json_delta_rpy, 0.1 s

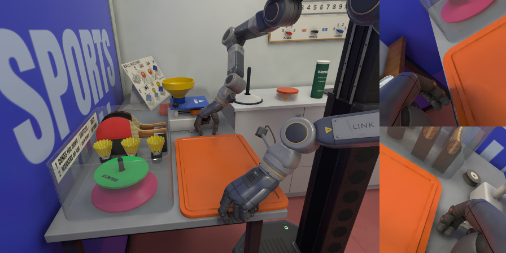R 353 -215 18, 1 5 -100, 99 -14 0, 40, tips 15 19 124, 24 74 125, 6 75 125, -10 40 66, -22 39 59. L 353 255 17, -1 -5 -100, -99 -14 2, 40, tips 15 -19 125, 23 -74 126, 6 -75 125, -10 -40 66, -21 -39 60. Base. Camera 500 651 435, -7 -91 -40, -99 10 -3

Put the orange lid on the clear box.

{"right": {"position": {"x": -0.2, "y": 2.4, "z": -0.7}, "grip": 0.41}, "left": {"position": {"x": -0.1, "y": -2.3, "z": 0.0}}}
